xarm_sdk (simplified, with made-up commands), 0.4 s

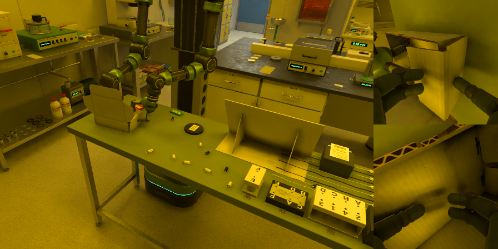R 508 -115 860, 9 42 -90, 18 89 43, 31, tips 0 -23 127, 12 25 131, -12 24 131. L 472 -13 917, 26 -68 -68, 5 72 -70, 41, tips 0 34 135, 12 -25 130, -12 -23 129. Base. Camera 1392 811 1608, -75 -41 -52, -50 87 4
right.set_servo_cartesian([507.9, -115.4, 860.5, 154.6, 0.6, 168.4])
right.set_gripper_position(208)
right.move_thumb(0.0, -23.4, 126.6)
right.move_index(11.5, 24.7, 130.5)
right.move_middle(-11.5, 24.5, 130.7)
left.set_servo_cartesian([472.4, -13.0, 917.3, -134.4, 12.4, -171.3])
left.set_gripper_position(278)
left.move_thumb(0.0, 34.2, 135.4)
left.move_index(11.5, -24.7, 129.5)
left.move_middle(-11.5, -23.4, 129.5)
base.move(0.0, 0.0, 0.0)

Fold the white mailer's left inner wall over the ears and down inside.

right.set_servo_cartesian([504.0, -114.2, 845.7, 153.5, 0.1, 168.5])
right.set_gripper_position(375)
right.move_thumb(0.0, -47.6, 135.6)
right.move_index(11.5, 24.6, 130.6)
right.move_middle(-11.5, 24.7, 130.8)
left.set_servo_cartesian([473.5, -24.1, 917.1, -145.6, 17.3, -170.9])
left.set_gripper_position(258)
left.move_thumb(0.0, 32.2, 132.7)
left.move_index(11.5, -23.3, 129.5)
left.move_middle(-11.5, -22.4, 129.5)
base.move(0.0, 0.1, 0.0)
